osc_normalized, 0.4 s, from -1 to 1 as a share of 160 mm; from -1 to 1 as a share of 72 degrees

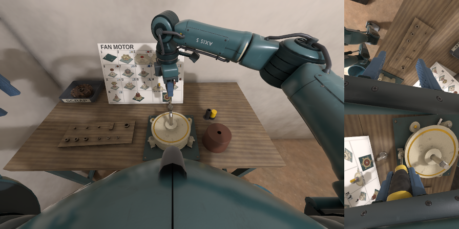R 485 11 188, 0 -3 -100, -98 -17 0, 29. L 311 389 298, 1 0 -100, 94 34 1, 62. Base. Head 0 50. Camera 106 0 492, 64 0 -77, 0 -100 0

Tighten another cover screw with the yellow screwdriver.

[0.018, -0.009, -0.001, 0.007, -0.008, -0.689, 0.99, 0.000, 0.000, 0.000, 0.000, 0.000, 0.000, -0.12, 0.000, 0.000, 0.000, 0.000, 0.000]
